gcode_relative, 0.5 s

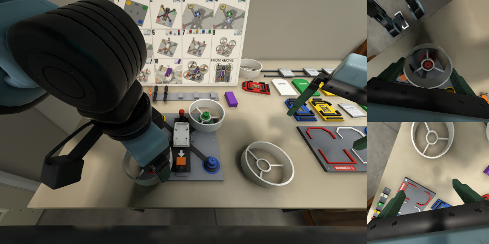R 392 -290 100, 0 0 -100, 70 71 1, 110. L 342 75 54, 0 0 -100, 71 71 0, 100. Base. Head 0 52. Camera 229 0 317, 62 0 -79, 0 -100 0

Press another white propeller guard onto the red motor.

T2 G91 G1 X0.0 Y0.8 Z-11.5 A0.0 B0.0 C0.0 S90.0
